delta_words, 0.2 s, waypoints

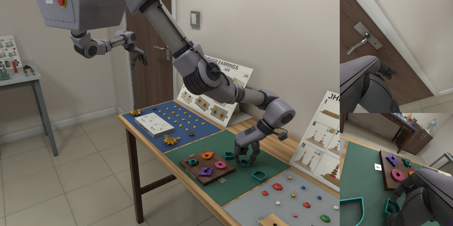R 263 588 782, 0 100 0, -100 0 7, 12, tips 14 27 124, 22 66 125, 5 44 72, -11 40 64, -27 37 58. L -209 455 1645, 0 100 0, -67 0 -74, 96, tips 15 12 123, 26 -105 124, 5 -106 125, -16 -106 122, -40 -102 103. Base. Camera 614, -1 44 90, 100 3 0

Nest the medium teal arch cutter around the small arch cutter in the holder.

R left 5 up 19 near 2 cw 2 close 12t501504499i500497499m500500498r500501499l500501499 L right 0 B500500500
